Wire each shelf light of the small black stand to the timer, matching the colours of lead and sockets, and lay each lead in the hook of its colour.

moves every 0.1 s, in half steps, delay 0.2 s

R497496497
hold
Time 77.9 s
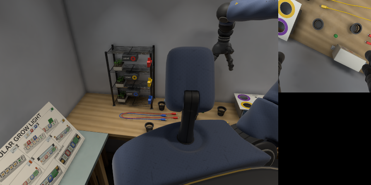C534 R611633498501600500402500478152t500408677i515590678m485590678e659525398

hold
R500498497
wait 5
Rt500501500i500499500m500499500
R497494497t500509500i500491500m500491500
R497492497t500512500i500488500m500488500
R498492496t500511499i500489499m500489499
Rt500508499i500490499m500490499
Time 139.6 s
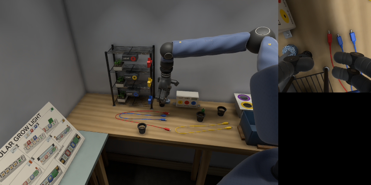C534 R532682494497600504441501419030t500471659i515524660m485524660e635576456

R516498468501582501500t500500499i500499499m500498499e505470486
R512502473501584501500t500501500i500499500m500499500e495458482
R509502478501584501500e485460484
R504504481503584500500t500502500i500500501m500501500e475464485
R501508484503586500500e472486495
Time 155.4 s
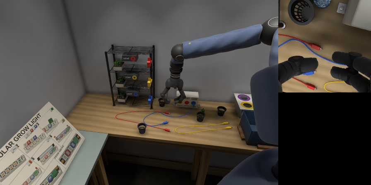C534 R543685491495599491600506504022t500477659i515522660m485522660e643564450

R456520503501424501500e435516514
R470538500501446501500e457540523
R484558499500470500500
R497542500
R499516499501496501500
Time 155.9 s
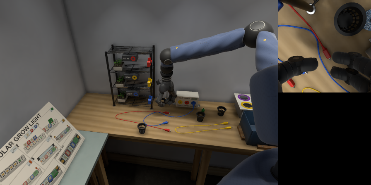C534 R534693492500599489579507561022t500477659i515522660m485522660e628568453

hold
hold
R501516493500502500500t500497500i500503500m500503500
R501536490501504499500
R501542490t500497500
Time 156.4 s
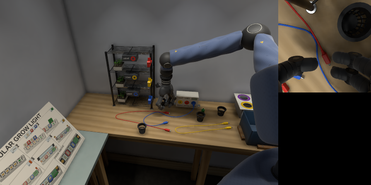C534 R534697492500599489577507563022t500477659i515522660m485522660e627571455

R500534492
R501528493501500501500
R501522496
R500514497
hold
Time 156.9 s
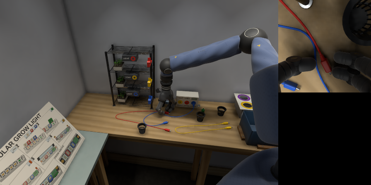C534 R534707491500599490578507562028t500474659i515525660m485525661e627576457

hold
Rt500506500i500496501m500494499
hold
hold
Rt500503500i500496501m500495500
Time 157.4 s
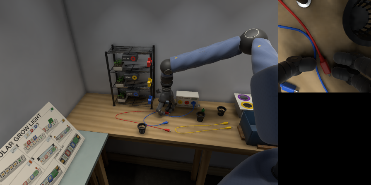C534 R534708491499600490578507562022t500477658i515522659m485521660e627577458

Rm500495500
Rt500502500i500496501
Rt500503501i500496501m500495500
Rt500498501i500496501m500501500
Ri500496501m500501500
